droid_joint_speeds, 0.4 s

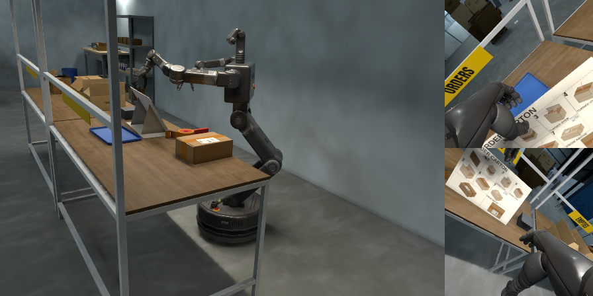R joints 119 75 -120 110 97 -43 -4, 467 -307 1005, 7 3 -100, 80 59 7, 96, tips 15 -14 122, 21 107 124, 4 107 124, -13 106 121, -27 102 103. L joints 93 18 -73 62 50 -98 73, 645 159 1079, -6 -4 -100, -81 -59 7, 39, tips 15 -20 124, 21 -75 125, 4 -74 125, -12 -75 122, -27 -77 109. Torso joints 306. Base. Camera -351 2401 1491, 17 -93 -32, -98 -20 5

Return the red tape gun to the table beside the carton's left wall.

[-0.15, -0.52, 0.00, 0.03, 0.11, 0.22, -0.09, 0.00, 0.002, -0.023, -0.013, 0.000, 0.021, -0.014, 0.000, 0.020, -0.016, 0.000, 0.020, -0.016, 0.002, 0.013, -0.010, 0.02, 0.38, 0.04, 0.52, 0.15, 0.01, -0.16, 0.59, 0.000, 0.000, 0.000, 0.000, 0.000, 0.000, 0.000, 0.000, 0.000, 0.000, 0.000, 0.000, 0.000, 0.000, 0.000, 0.002, 0.000, 0.000, 0.000]
